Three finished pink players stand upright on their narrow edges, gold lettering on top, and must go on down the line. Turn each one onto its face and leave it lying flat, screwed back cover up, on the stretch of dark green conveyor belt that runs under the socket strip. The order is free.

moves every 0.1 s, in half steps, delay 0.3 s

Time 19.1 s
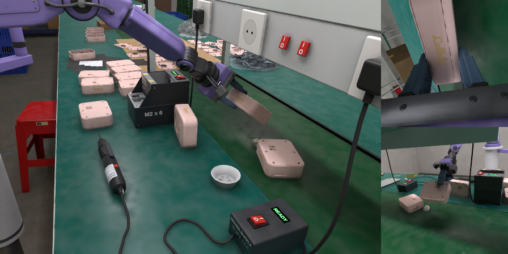C528 R544582447572559535446581475042e447517405

R540534519502498493500
R531534515
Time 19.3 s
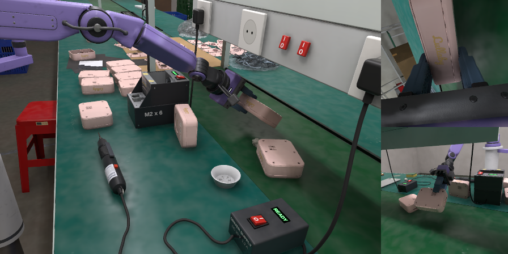C528 R552587450575555537450583476042e452528407

R522530513
R512522508
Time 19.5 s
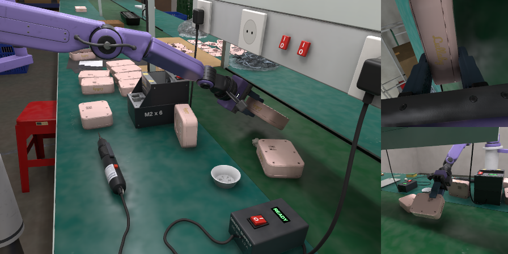C528 R558590452576553539453585476042e456536410

hold
hold
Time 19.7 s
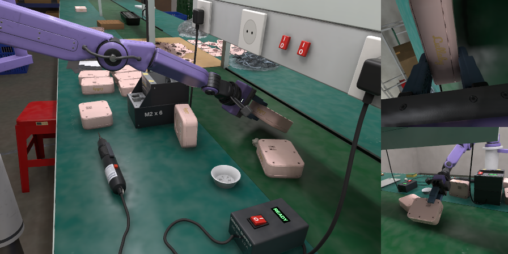C528 R562594454576551539454586476042e457543413

R500500500
hold
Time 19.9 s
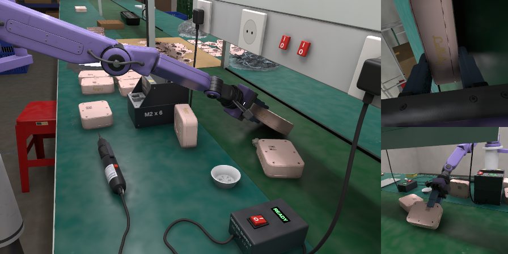C528 R564597455576551539454586476042e458546415

hold
R500500500502500499518
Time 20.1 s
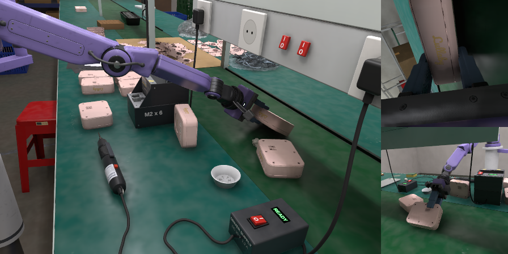C528 R564597455576551539454586476042e458546416

hold
hold
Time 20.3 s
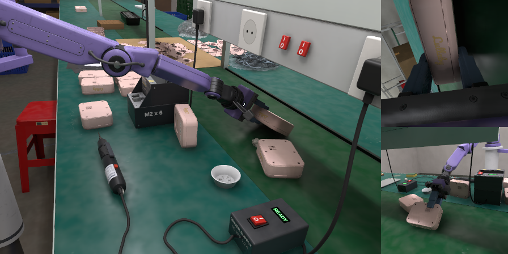C528 R564597455576551539454586476042e458546416

hold
hold
